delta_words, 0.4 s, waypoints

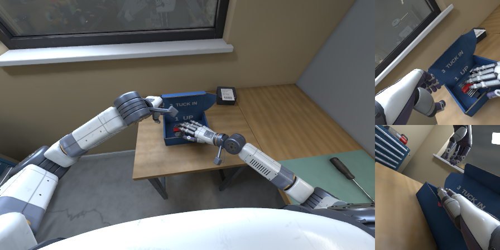R 32 600 365, -40 87 28, -75 -48 45, 30, tips 55 104 75, 27 143 97, 4 153 102, -17 142 101, -40 125 83. L -120 427 379, 0 99 15, -9 15 -98, 30, tips 15 -25 124, 21 -69 125, 4 -70 125, -13 -70 122, -28 -72 109. Base. Head -7 52. Camera 1501, 0 79 61, 100 0 0

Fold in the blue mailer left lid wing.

R right 1 down 1 tipaway 0 close 1i500500500m500500501r499503496l500500499 L left 43 down 30 near 16 tipnear 4 cw 11 tipright 1 open 1t500500500i500499500r500500499l500500500 B500500500
